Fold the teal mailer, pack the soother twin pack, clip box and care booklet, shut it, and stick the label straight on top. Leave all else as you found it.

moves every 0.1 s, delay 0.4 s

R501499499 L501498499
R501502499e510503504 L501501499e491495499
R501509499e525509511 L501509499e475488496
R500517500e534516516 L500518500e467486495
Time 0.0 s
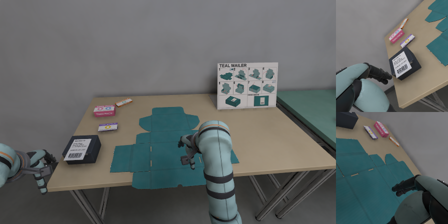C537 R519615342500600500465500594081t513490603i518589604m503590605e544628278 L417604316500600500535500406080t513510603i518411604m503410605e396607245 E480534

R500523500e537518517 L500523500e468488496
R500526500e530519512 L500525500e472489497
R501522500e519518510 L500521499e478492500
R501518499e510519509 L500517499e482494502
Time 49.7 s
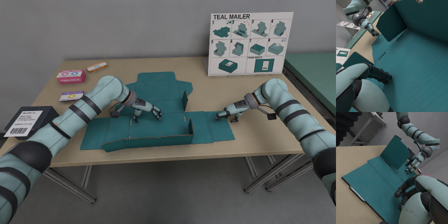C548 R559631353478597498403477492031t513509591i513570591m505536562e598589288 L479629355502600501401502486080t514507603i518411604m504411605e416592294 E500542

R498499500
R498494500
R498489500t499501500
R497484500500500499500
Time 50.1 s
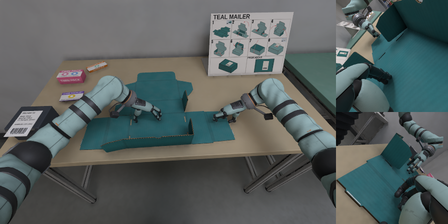C548 R556631353479598498403479492032t513509591i513570591m505536562e598590288 L479629355502600501401502486080t514507603i518411604m503410605e416592294 E500542

R494481499500500497500
R491482499501500491500t499502499 Lm499499502
R487484499501500486500
R484486499501500484500t499503499
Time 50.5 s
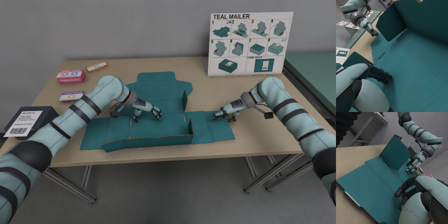C548 R556629353479598498403479492032t513508591i513570591m505536562e598589288 L479629355502600501401502486080t514507603i518411604m504411604e415591294 E500542

R487490500501500485500 Lm500498501
R505502501500499498500t499504498
R523515502499499512500 Lm500498501
R523524502498500518500t500501499 Lm500498501
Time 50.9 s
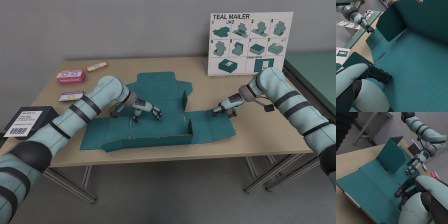C548 R553622353492600499401492493033t513507591i513570591m505536562e600585289 L479629355502600501401502486080t514507603i518411604m503411605e415592294 E500542

R512527501499500517500t501498500
R501519500500500510500
R494507499
R492501499t500499500
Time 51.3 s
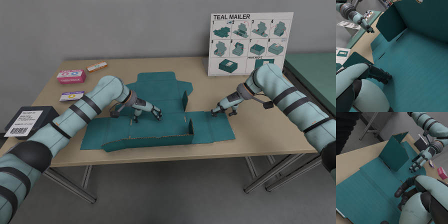C548 R557623353496600500400496492029t512511590i513570591m505536562e601584289 L479629355502600501401502486080t514506603i518411604m503410605e416591294 E500542

R492498500500500500500
R494489500499500504500
R495479499499500507500
R492470499499500509500
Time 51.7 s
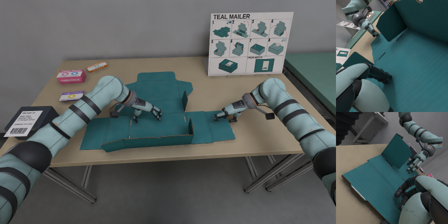C548 R557631353479598498403479492031t513510591i513570591m505536562e598589288 L479629355502600501401502486080t514507603i518411604m504410605e416592293 E500542

R487464499499500509500 Lt501499500
R482462499t500502500
R476461498500500502500
R470462498
